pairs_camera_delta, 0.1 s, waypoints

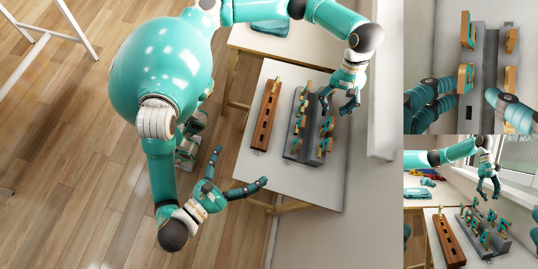R 98 82 582, 70 -63 33, 71 54 -46, 126, tips 0 -75 146, 12 74 147, -12 74 147. L 442 -87 727, 11 67 73, -93 -19 31, 30, tips 0 24 145, 12 -23 147, -12 -23 147. Base. Camera 1647, 0 -38 -92

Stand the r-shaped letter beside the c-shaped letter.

R: position x=-1 y=+0 z=+0 rotation rx=-0.1 ry=+0.0 rz=-0.1 | L: position x=+7 y=+6 z=+4 rotation rx=-0.3 ry=+0.5 rz=+0.3 grip=+2 thumb thumb_x=+0 thumb_y=+1 thumb_z=+0 index index_x=+0 index_y=-2 index_z=+0 middle middle_x=+0 middle_y=-1 middle_z=+0 | base forward=+0 left=+0 turn_left=+0.0
